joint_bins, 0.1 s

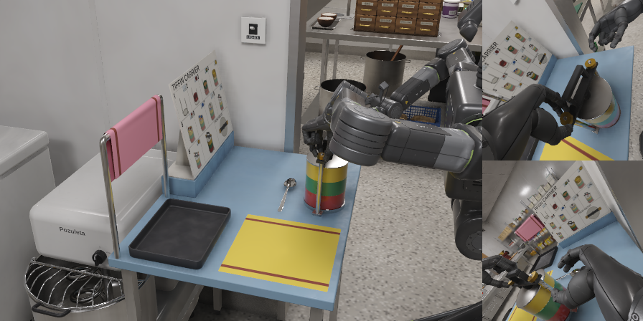R joints 15 93 -48 132 -110 -18 -100, 364 -198 988, 13 97 -21, 99 -13 0, 40, tips 15 20 124, 24 75 125, 6 74 125, -10 41 66, -21 39 59. L joints 114 38 -102 125 76 -54 50, 395 29 1017, 0 0 -100, -71 71 0, 19, tips 16 -27 124, 24 -61 125, 7 -62 125, -10 -42 57, -22 -41 51. Torso joints 280. Base. Camera 234 1314 1642, 26 -85 -45, -96 -29 0

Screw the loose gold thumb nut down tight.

128 128 128 128 128 128 128 106 128 128 128 128 128 128 128 128 128 128 128 128 128 128 128 128 128 128 128 128 128 128 58 128 137 130 129 122 130 129 123 130 128 128 128 128 128 128 128 128 128 128
